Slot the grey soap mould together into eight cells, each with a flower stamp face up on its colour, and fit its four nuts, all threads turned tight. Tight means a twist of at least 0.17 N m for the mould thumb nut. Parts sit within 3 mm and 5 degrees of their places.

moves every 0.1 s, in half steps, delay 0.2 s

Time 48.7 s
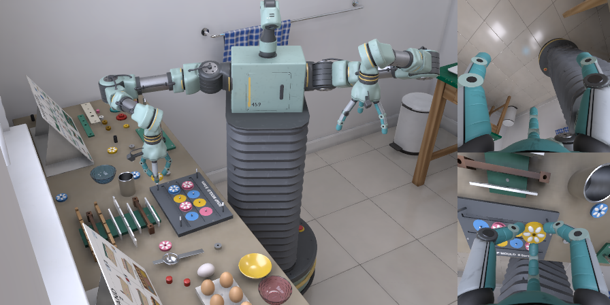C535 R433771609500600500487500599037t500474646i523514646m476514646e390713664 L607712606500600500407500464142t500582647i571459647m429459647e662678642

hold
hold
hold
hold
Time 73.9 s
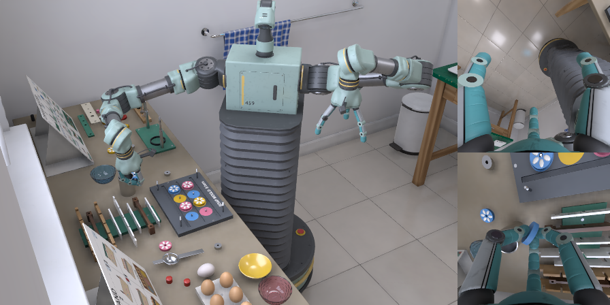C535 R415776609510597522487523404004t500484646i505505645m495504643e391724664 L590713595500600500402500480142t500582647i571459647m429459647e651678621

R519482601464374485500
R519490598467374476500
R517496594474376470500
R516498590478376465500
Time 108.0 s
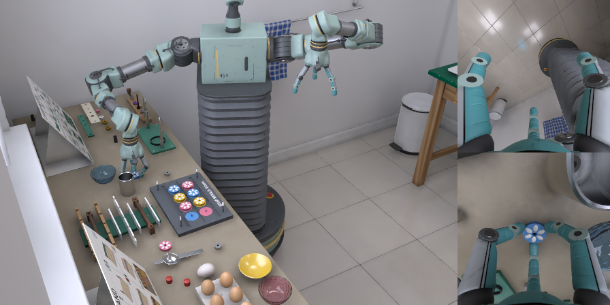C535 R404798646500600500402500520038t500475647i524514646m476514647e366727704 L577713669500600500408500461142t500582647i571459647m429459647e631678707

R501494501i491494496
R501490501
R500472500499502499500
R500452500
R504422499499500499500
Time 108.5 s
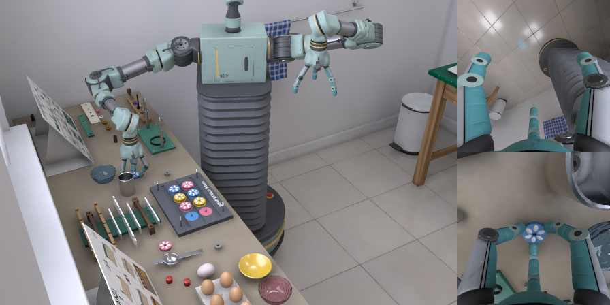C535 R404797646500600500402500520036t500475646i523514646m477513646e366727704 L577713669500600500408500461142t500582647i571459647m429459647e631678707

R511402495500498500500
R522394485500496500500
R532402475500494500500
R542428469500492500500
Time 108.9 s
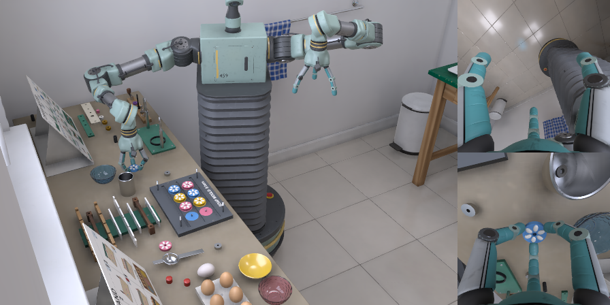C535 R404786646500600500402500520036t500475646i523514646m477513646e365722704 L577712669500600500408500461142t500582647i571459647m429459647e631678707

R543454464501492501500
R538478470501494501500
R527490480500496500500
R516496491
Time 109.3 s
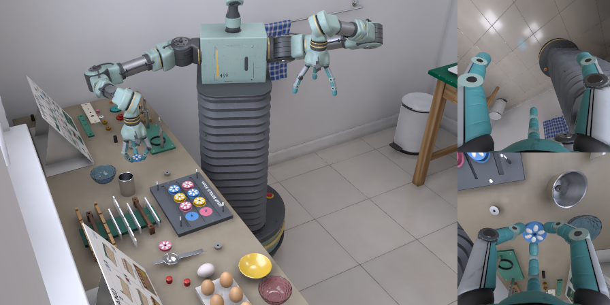C535 R411772640500600500401500516036t500475646i523514646m477513646e368718697 L577713669500600500408500461142t500582647i571459647m429459647e631678707

hold
hold
hold
hold
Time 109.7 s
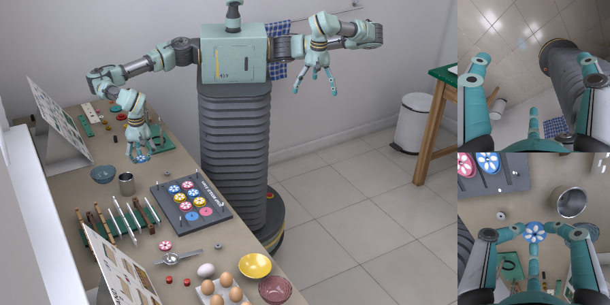C535 R414771637500600500401500514036t500475646i523514646m477513646e371719693 L577713669500600500408500461142t500582647i571459647m429459647e631678707

hold
B506502506
B517505517
B530509530
B540512540
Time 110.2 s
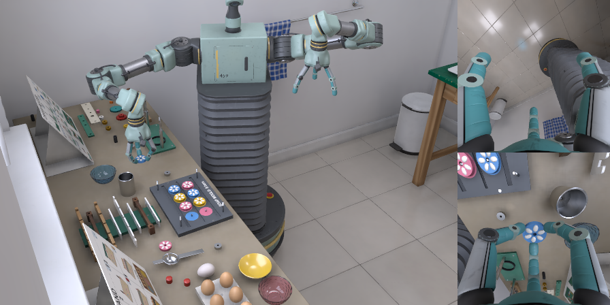C535 R415771637500600500401500514036t500475646i523514646m477513646e371719692 L578712670500600500408500461142t500582647i571459647m429459647e632678707

B547515547
B551516551
B551516552
B547514548
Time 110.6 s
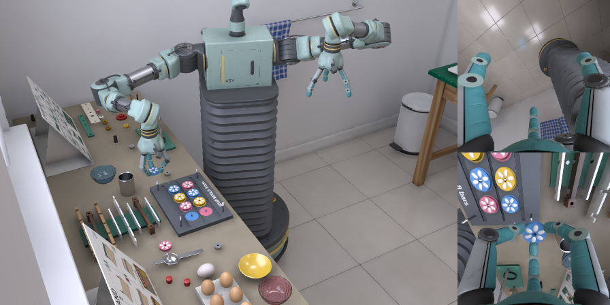C535 R433772614500600500400500504036t500475646i523514646m477513646e384719664 L591713663500600500413500452142t500582647i571459647m429459647e641678707

B539512540
B529509530
B517505518
hold
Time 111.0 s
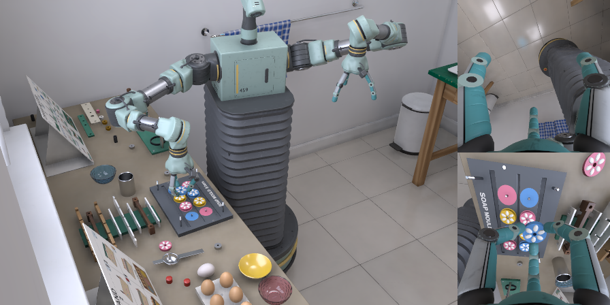C535 R460771587500600500400500490036t500475646i523514646m477513646e404718632 L611713657500600501420500440142t500582647i571459647m429459647e654678708

hold
hold
hold
hold
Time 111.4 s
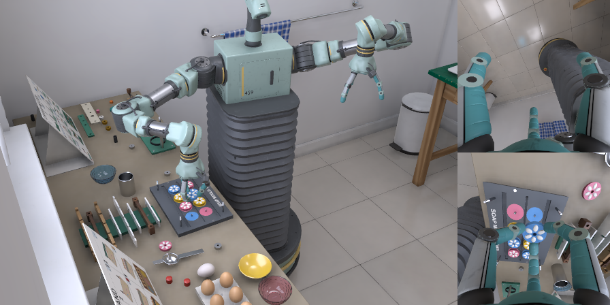C535 R466771583500600500401500487036t500475646i523514646m477513646e409718625 L615713657500600500422500438142t500582647i571459647m429459647e657678709

hold
hold
hold
hold
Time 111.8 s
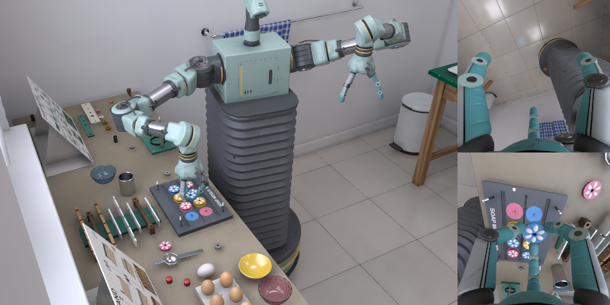C535 R466771582500600500401500487036t500475646i523514646m477513646e409719624 L615713657500600500422500438142t500582647i571459647m429459647e657678708

hold
hold
hold
R501494501500526500500
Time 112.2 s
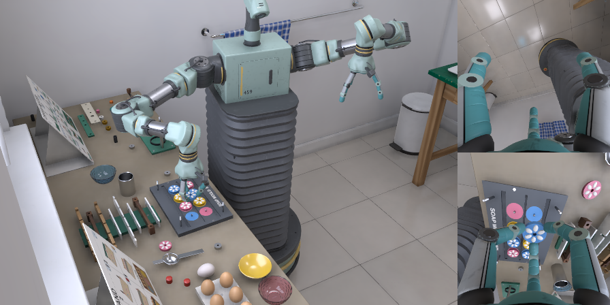C535 R466771583500600500401500487036t500475646i523514646m477513646e409719624 L615712657500600500422500438142t500582647i571459647m429459647e657678708

R500494503500556500500
R500502503500584500500
R498520504500594500500
R500544503500586500500i490495496m511495495
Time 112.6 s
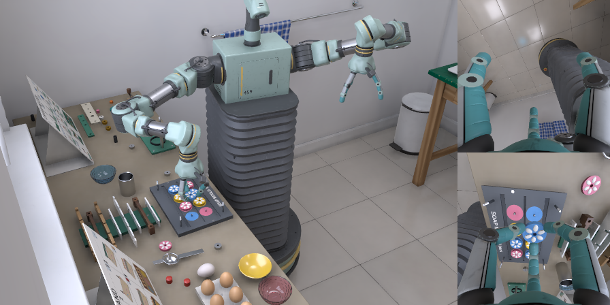C535 R466771582500600500400500501036t500475646i523514646m477513646e409719624 L615713657500600500422500438142t500582647i571459647m429459647e657678708

R500562503500570500500
R499570501500544500500
R500564503500524500500
R500550503
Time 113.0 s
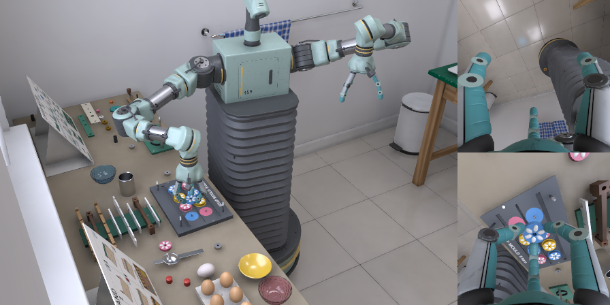C535 R466777583500600500414500551036t500475646i523514646m477513646e410724625 L615713657500600500422500438142t500582647i571459647m429459647e657678708

R501534501
R499518501
hold
hold
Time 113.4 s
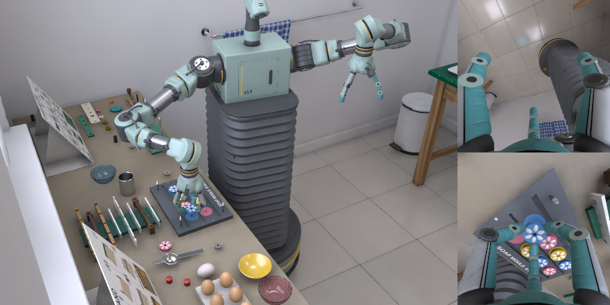C535 R466788583500600500420500560036t500475646i523514646m477514646e410730626 L615713657500600500422500438142t500582647i571459647m429459647e657678708

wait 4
R501498501
R500500500
R500504500
R500508500
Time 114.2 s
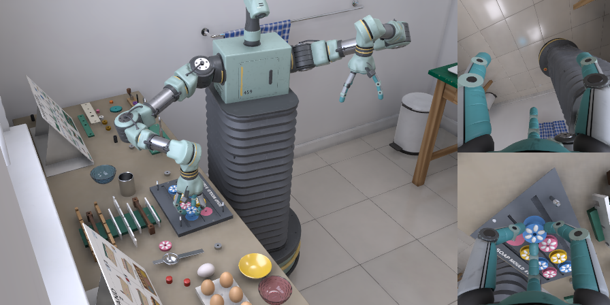C535 R466789583500600500420500559036t500475646i523514646m477514646e410730626 L615713657500600500422500438142t500582647i571459647m429459647e657678708

R501512501
R500512503
R500510503
R500508503
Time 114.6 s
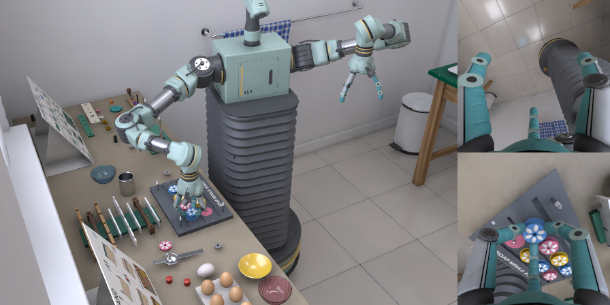C535 R466791582500600500420500559036t500475646i523514646m477514646e411731626 L615713657500600500422500438142t500582647i571459647m429459647e657678708

R501508501
R500508503
hold
hold
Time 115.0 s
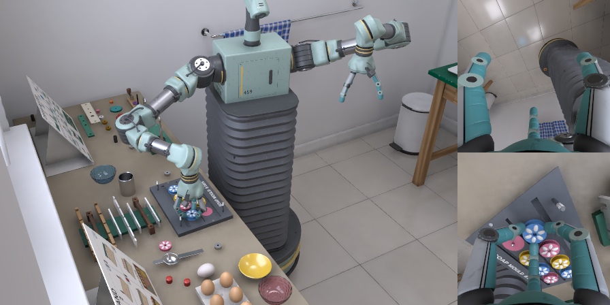C535 R466793582500600500420500559036t500476646i523514646m477514646e411732626 L615713657500600500422500438142t500582647i571459647m429459647e657678708

R499498501500502500500
hold
hold
hold
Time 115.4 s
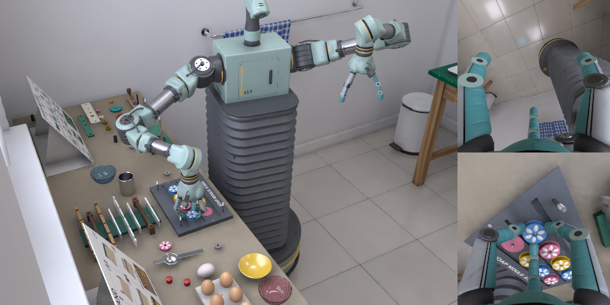C535 R466794582500600500420500560036t500476646i523514646m477514646e411732626 L615713657500600500422500438142t500582647i571459647m429459647e657678708

Rt500504498i495497498m505497498
R501496501t500501500i499500500m501500500
R501496501500498500500t500498500i501501500m499501500
R501490501t500497500i502501500m498501500
R499470501t500496500i503502500m497502500
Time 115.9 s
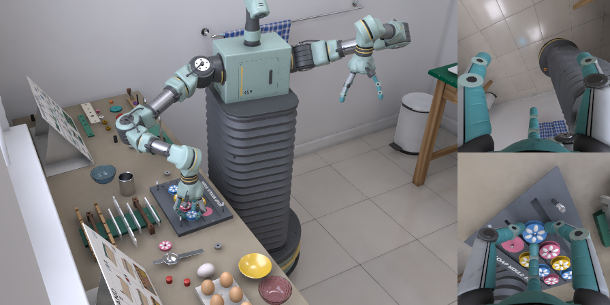C535 R466794582500600500420500560038t500475646i524515646m476514646e411732626 L615713657500600500422500438142t500582647i571459647m429459647e657678708

R497446500t500491500i507504500m493504500
R489424486t500491500i506503500
R481414468500498500500
R462422437500496500500t500497500
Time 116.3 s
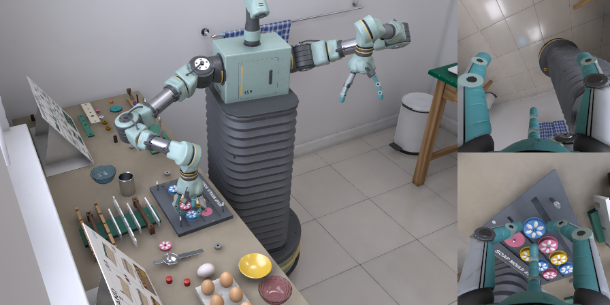C535 R466788582500600500420500559049t500468646i528517646m472517646e410730626 L615713657500600500422500438142t500582647i571459647m429459647e657678708

R449442411500494500500
R435472388500492500500
R430500379499492501500
R436530389499492501500
